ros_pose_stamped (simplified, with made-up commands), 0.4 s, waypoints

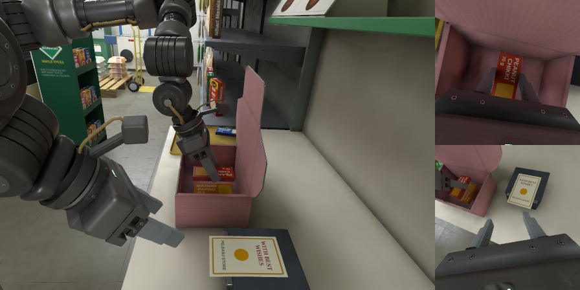R 514 -78 146, 53 43 -73, 63 -78 0, 63. L 564 188 71, 46 7 -88, 15 -99 0, 49. Base. Camera 603 -347 405, -6 89 -44, 99 10 6
right_pose: {position: {x: 0.5143, y: -0.0784, z: 0.1463}, orientation: {x: -0.877, y: -0.310, z: -0.347, w: 0.121}}
right_gripper: {position: 0.0635}
left_pose: {position: {x: 0.5641, y: 0.1875, z: 0.0711}, orientation: {x: -0.968, y: -0.073, z: -0.241, w: 0.018}}
left_gripper: {position: 0.0486}
base: {forward: 0.0000, left: 0.0000, turn_left: 0.000}

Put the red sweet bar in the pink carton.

right_pose: {position: {x: 0.5141, y: -0.0782, z: 0.1460}, orientation: {x: -0.876, y: -0.310, z: -0.347, w: 0.122}}
left_pose: {position: {x: 0.5686, y: 0.1883, z: 0.0373}, orientation: {x: -0.967, y: -0.072, z: -0.243, w: 0.021}}
left_gripper: {position: 0.0656}
base: {forward: -0.0001, left: 0.0000, turn_left: 0.000}
